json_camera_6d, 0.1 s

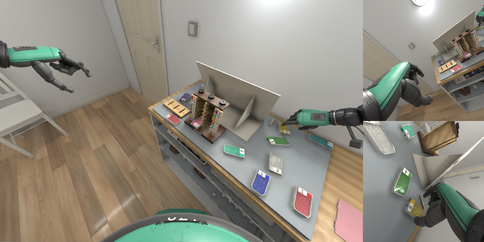R 554 27 603, 14 30 94, -94 -25 22, 40, tips 15 9 125, 15 85 126, 6 44 75, -10 40 66, -21 39 60. L -341 -132 400, 23 44 87, -61 76 -23, 38, tips 15 -10 124, 15 -83 125, 6 -44 74, -10 -40 66, -22 -39 59. Base. Head 0 45. Camera 540, 0 -68 -74
{"right": {"position": [0.554, 0.027, 0.603], "rotation": [-0.302, 0.921, -0.247, -0.942, -0.250, 0.222], "gripper": 0.040, "thumb": [0.015, 0.009, 0.125], "index": [0.015, 0.085, 0.126], "middle": [0.006, 0.044, 0.075], "ring": [-0.010, 0.040, 0.066], "little": [-0.021, 0.039, 0.060]}, "left": {"position": [-0.341, -0.132, 0.400], "rotation": [0.763, 0.473, -0.441, -0.605, 0.762, -0.229], "gripper": 0.038, "thumb": [0.015, -0.010, 0.124], "index": [0.015, -0.083, 0.125], "middle": [0.006, -0.044, 0.074], "ring": [-0.010, -0.040, 0.066], "little": [-0.022, -0.039, 0.059]}, "base": [0.000, 0.000, 0.000], "head": [0.001, 0.785]}

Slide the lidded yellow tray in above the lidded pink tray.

{"right": {"position": [0.554, 0.029, 0.605], "rotation": [-0.303, 0.920, -0.248, -0.942, -0.251, 0.222], "gripper": 0.040, "thumb": [0.015, 0.010, 0.125], "index": [0.015, 0.084, 0.126], "middle": [0.006, 0.044, 0.075], "ring": [-0.010, 0.041, 0.066], "little": [-0.021, 0.038, 0.059]}, "left": {"position": [-0.340, -0.132, 0.400], "rotation": [0.763, 0.473, -0.441, -0.605, 0.762, -0.229], "gripper": 0.038, "thumb": [0.015, -0.010, 0.124], "index": [0.015, -0.083, 0.125], "middle": [0.006, -0.044, 0.074], "ring": [-0.010, -0.040, 0.066], "little": [-0.021, -0.039, 0.059]}, "base": [0.000, 0.000, 0.000], "head": [0.000, 0.785]}
